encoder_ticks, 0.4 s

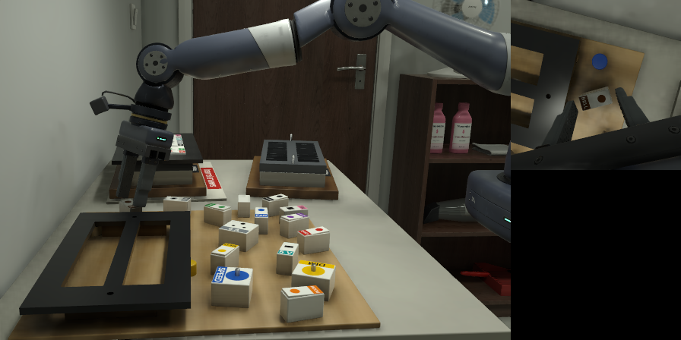R joints 8 77 24 11 66 -43, 778 -54 54, 23 15 -96, 53 -85 0, 56. Torso joints 504. Base. Camera 664 823 308, -11 -97 -23, -99 10 2
2133,2928,2326,2175,2803,1559,56,504,0,0,2048

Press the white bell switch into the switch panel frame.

2132,2943,2315,2175,2797,1560,56,504,0,0,2048
